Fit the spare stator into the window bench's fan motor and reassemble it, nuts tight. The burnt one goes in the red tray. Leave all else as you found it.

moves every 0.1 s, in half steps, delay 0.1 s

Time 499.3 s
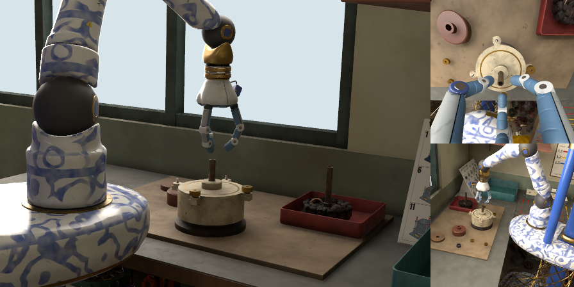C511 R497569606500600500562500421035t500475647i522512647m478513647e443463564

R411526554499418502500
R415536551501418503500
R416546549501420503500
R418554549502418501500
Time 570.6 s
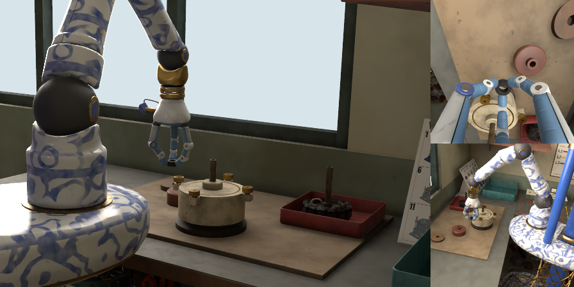C511 R479580623500600501589500546023t500483646i517509646m481512647e448466568

R567444432497476501500
R567448432497480501500
R565452436498484499500
R558460441498488499500
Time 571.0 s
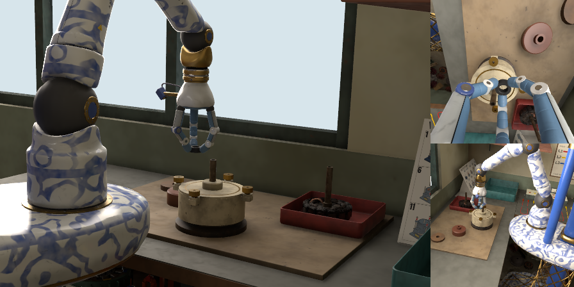C511 R493568609500600501581500559023t500483646i517509646m481512647e451461556

R548470451498492499500
R535486465498496499500
R522498478
R511502488
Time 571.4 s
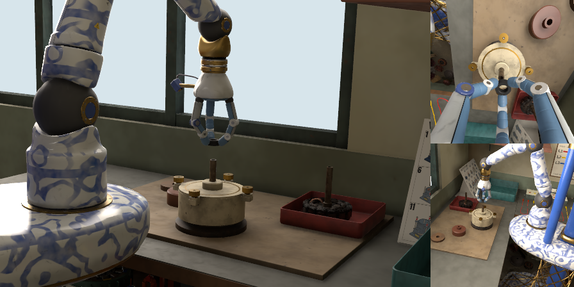C511 R501565600500600500579500562023t500483646i517509646m481512647e452460552

hold
hold
hold
R496510503
R492524502
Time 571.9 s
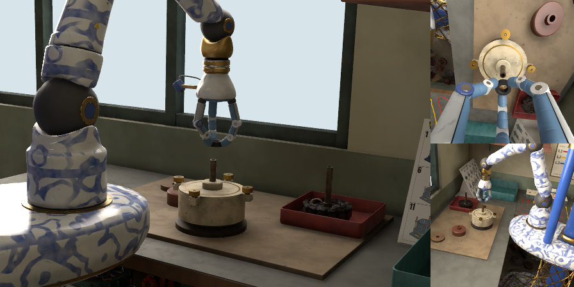C511 R501565600500600500579500562023t500483646i517509646m481512647e452460552

R492536502
R496540503e505510523
R500536500e505510523
R500528500
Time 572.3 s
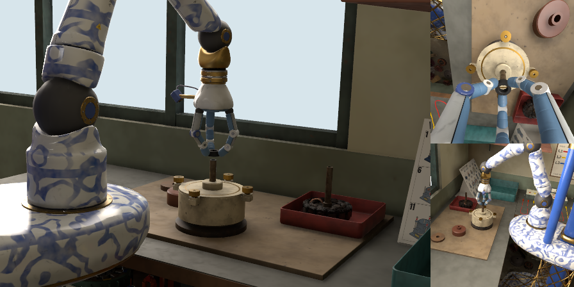C511 R500573600500600500579500562023t500483646i517509646m481512647e453462556

R500514500
hold
R500506500
hold
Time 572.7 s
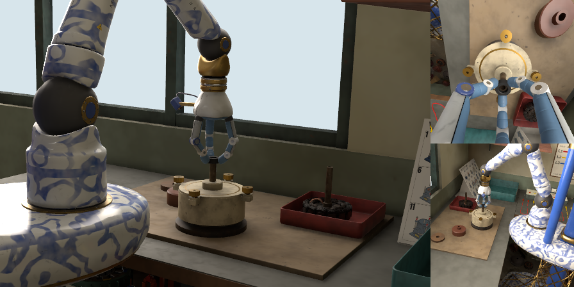C511 R500575600500600500579500562023t500483646i517509646m481511646e454462557

Rt500513494i482491491m517490492
R500506500t500518491i476488486m523486487
R500510500t500519490i475487484m524486486
R500512500
R500514500i476487485m525486486
R500516500
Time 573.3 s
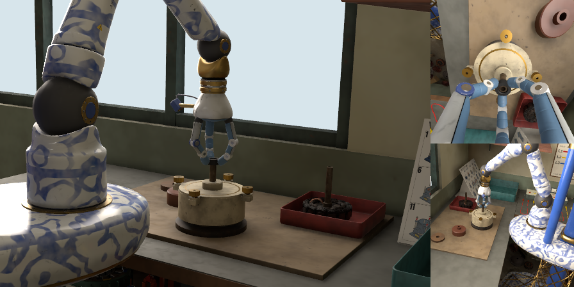C511 R500576600500600500579500562022t500484646i516509646m481511646e454462558

R500518500
R500524500
R500530500
R500536500
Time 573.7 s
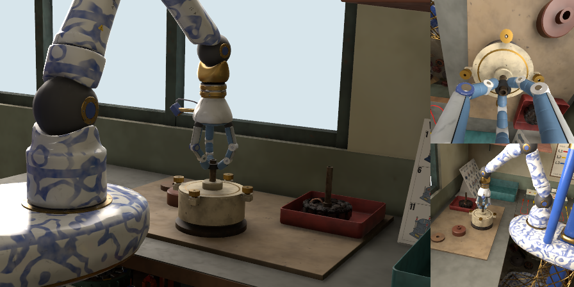C511 R500579600501600500579500562022t500484646i516509646m481511646e455463560

R502534501
R502526501
R500518500502498501500
R500514500
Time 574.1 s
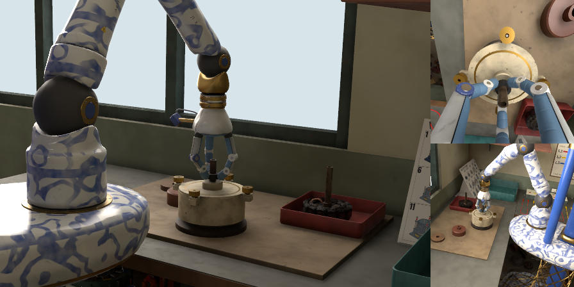C511 R500585600500600500579500562022t500484646i516509646m481511646e457465562

R500512500
hold
hold
R500504500499502502500t500509496i487493494m513493494
R500500500t500499500i499500500m501500500
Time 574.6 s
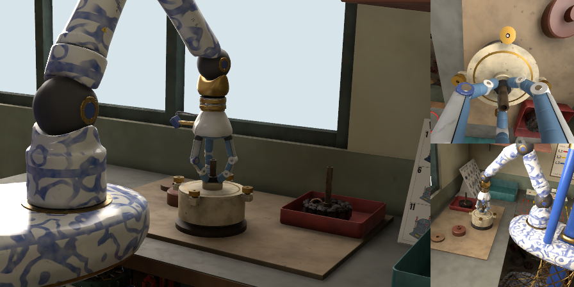C511 R500585600500600500578499562022t500484646i516509646m481511646e457465562

R502500501500502500500i501500500m499500500
R500500500500502500500t500499500i501501500m499500500
R502492501t500499500i501501500m499501500
R504482502t500498500i501501500m498501500
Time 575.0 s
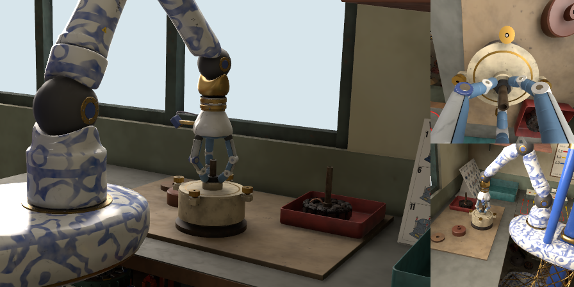C511 R500585600500600500579500561027t500481647i519510646m479512647e457465562

R504476502t500493500i503502500m496502500
R504478502m498501500
R503488499m501500500
Rt500499500
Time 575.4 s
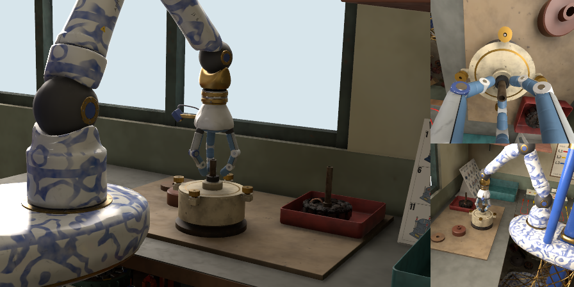C511 R501581601500600500579500561035t500475647i521512647m476514647e456464560

Rm501499500
hold
Rt500503500i498499500m502498500
Rt500508500i493496500m507496500
Rt500505500i497498500m504498500
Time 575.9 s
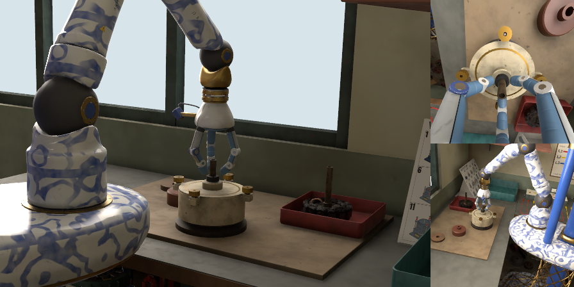C511 R501581601500600500579500561029t500478647i520511647m480511647e456464560

Rt500504498i494497497m506497497
Rt500502500i498499500m502499500
Rt500504501i497498501m503498501
Rt500503501m502499501
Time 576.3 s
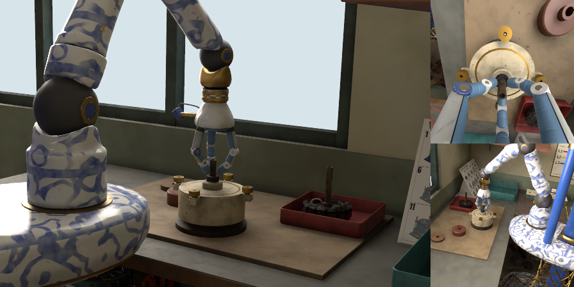C511 R501581601500600500579500561020t500483647i515509646m484509646e456464560

R500504500i499499500
R500508500t500504498i495497497m505497497
R500508500t500502500i498499500m502499500
R500508500t500502499i497499499m502499499
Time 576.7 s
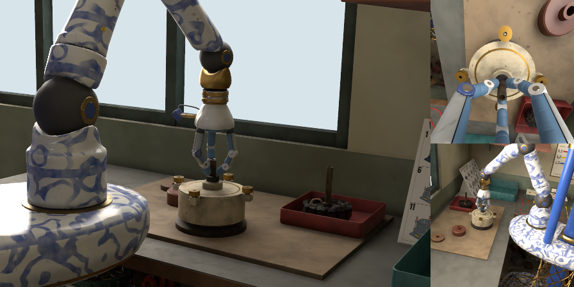C511 R501582601500600500579500561013t500485646i512507646m487507646e457464561

R500510500t500504498i496498498m504498498
R500512500
R500514500
R500516500t500504499i497498499
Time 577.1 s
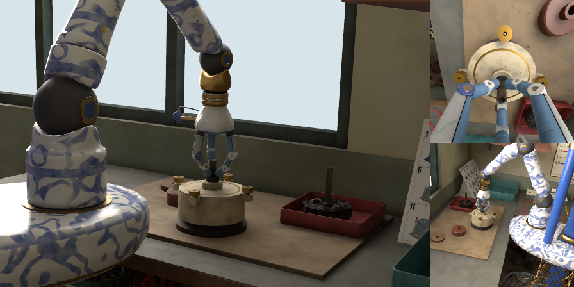C511 R501583601500600500579500561011t500486646i511506645m488507645e457465561

R500518500
R500522500i496498499
R500526500
R500530500
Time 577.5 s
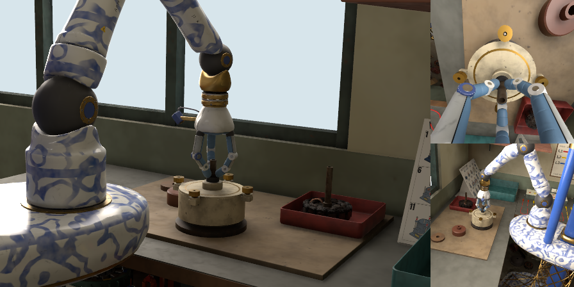C511 R501583601500600500579500561011t500486646i511506644m488507644e457465562

hold
hold
R502516501t500503499i497498500m503498500
R502504501500502500500t500501500i499499500m501499500
R500502500500504500500t500499500i501500500m500501500
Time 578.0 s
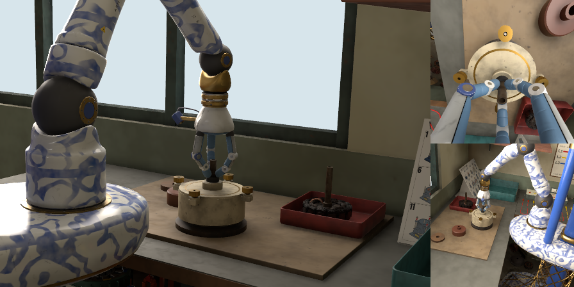C511 R501583601500600500579500561011t500486646i511506644m488507644e457465561

R500502500i501501500m499501500
R500498500500502500500t500498500i502501500m498501500
R500492500500502500500t500497500i502502500m497502500
R500476500t500493500i505504500m494503500
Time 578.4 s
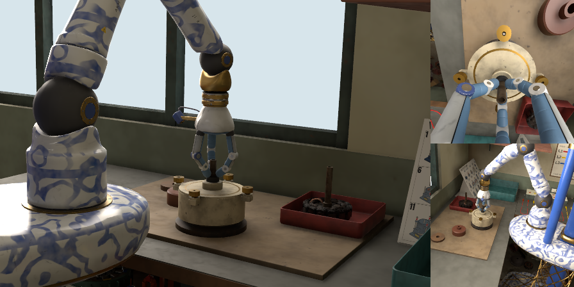C511 R501583601500600500581500559015t500484646i513507645m487508645e457464561

R500460500t500488500i511507501m489507501
R500450500t500489501i511506502m490506502
R499450502
R494464519t500497500i504502501
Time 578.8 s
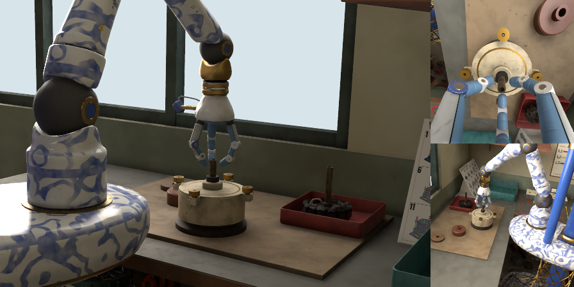C511 R501574601500600500581500559039t500472646i523514646m476514646e454462556

R487484536i502501500m498501500
R478502556498498499500t500499500
R472514571500496500500m499500500
R467526585i501500500
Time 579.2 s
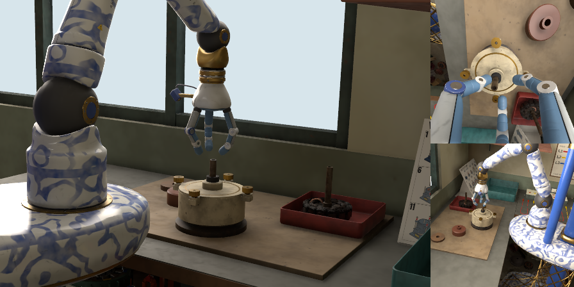C511 R497572610500600500580500560044t500470646i525515646m474515646e453464561

R464532590
R462538593500498500500
R463542592
R466550586502498501500
